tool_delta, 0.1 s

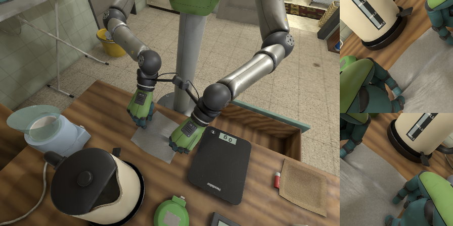R -73 513 296, 4 100 -2, -39 0 -92, 12, tips 15 28 124, 15 66 126, 6 44 74, -10 40 66, -21 39 60. L 41 515 211, -4 100 2, 72 2 70, 0, tips 16 -39 122, 16 -55 123, 7 -44 69, -10 -41 62, -21 -40 56. Camera 1388, 2 83 55, 100 -2 0

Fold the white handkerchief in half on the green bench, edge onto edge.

R499499505501500500493t500504500i501492499m500500500r500500499l500500500 L500500504499500500500t500497499i500504499m500500497r500500498l501499499
